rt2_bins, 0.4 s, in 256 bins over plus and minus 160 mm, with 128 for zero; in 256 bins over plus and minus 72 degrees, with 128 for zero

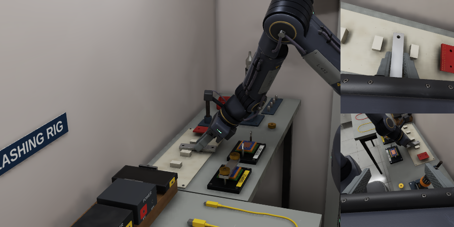R 360 -114 289, 23 78 -59, 96 -27 1, 110. L 540 172 21, 68 0 -73, 11 -99 10, 23. Camera 69 1428 619, 38 -86 -35, -92 -39 -5

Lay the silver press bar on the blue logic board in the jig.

0 128 128 128 128 128 128 0 127 128 156 128 128 126 215
